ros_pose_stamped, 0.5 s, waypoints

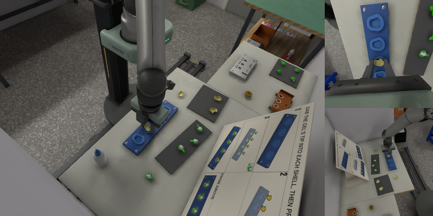R 402 -369 33, 0 0 -100, 100 0 0, 28. Base. Camera 601 -662 636, -28 52 -81, 80 59 10
pose: {position: {x: 0.4016, y: -0.3687, z: 0.0325}, orientation: {x: -0.709, y: -0.706, z: -0.001, w: 0.000}}
gripper: {position: 0.0285}
base: {forward: 0.0000, left: 0.0000, turn_left: 0.000}

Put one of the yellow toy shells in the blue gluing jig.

pose: {position: {x: 0.4017, y: -0.3687, z: 0.0310}, orientation: {x: -0.709, y: -0.705, z: -0.001, w: 0.000}}
gripper: {position: 0.0415}
